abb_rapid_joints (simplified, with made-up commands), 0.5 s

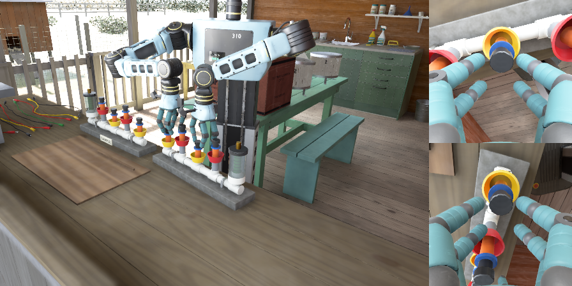R joints 60 44 -72 121 -110 97 86, 382 -130 1025, 0 0 -100, -97 24 0, 34, tips 18 -25 131, 19 25 131, -19 25 131, -19 -25 131. L joints 102 14 -117 94 -79 66 -58, 445 16 1024, 0 0 -100, -67 -74 0, 34, tips 19 25 131, 19 -25 131, -19 -25 131, -19 24 131. Torso joints 831. Base. Camera 1413 355 1465, -88 -27 -40, -31 95 3
T_ROB_R: MoveAbsJ [59.9,44.5,-72.4,120.9,-110.3,97.1,85.5], v10, fine, tool0;
T_ROB_R: g_MoveTo 33.7;
T_ROB_R: Set_thumb [18.4,-24.9,131.2];
T_ROB_R: Set_index [18.6,25.0,130.9];
T_ROB_R: Set_middle [-18.6,24.7,130.7];
T_ROB_R: Set_ring [-18.6,-24.5,130.9];
T_ROB_L: MoveAbsJ [101.9,14.3,-116.5,93.7,-79.1,66.0,-57.7], v10, fine, tool0;
T_ROB_L: g_MoveTo 33.6;
T_ROB_L: Set_thumb [18.7,24.9,130.8];
T_ROB_L: Set_index [18.6,-24.9,131.1];
T_ROB_L: Set_middle [-18.6,-24.8,131.2];
T_ROB_L: Set_ring [-18.6,24.4,131.2];
Set_torso [831.5];
Set_base [0.0,0.0,0.0];

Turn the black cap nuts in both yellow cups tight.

T_ROB_R: MoveAbsJ [59.8,44.5,-72.4,120.9,-110.3,97.1,85.6], v10, fine, tool0;
T_ROB_R: g_MoveTo 22.6;
T_ROB_R: Set_thumb [18.4,-17.8,131.2];
T_ROB_R: Set_index [18.6,19.5,130.9];
T_ROB_R: Set_middle [-18.6,19.4,130.7];
T_ROB_R: Set_ring [-18.6,-18.1,130.9];
T_ROB_L: MoveAbsJ [101.9,14.3,-116.5,93.6,-79.0,66.1,-57.7], v10, fine, tool0;
T_ROB_L: g_MoveTo 22.6;
T_ROB_L: Set_thumb [18.7,19.2,130.8];
T_ROB_L: Set_index [18.6,-18.1,131.1];
T_ROB_L: Set_middle [-18.6,-18.1,131.2];
T_ROB_L: Set_ring [-18.6,17.6,131.3];
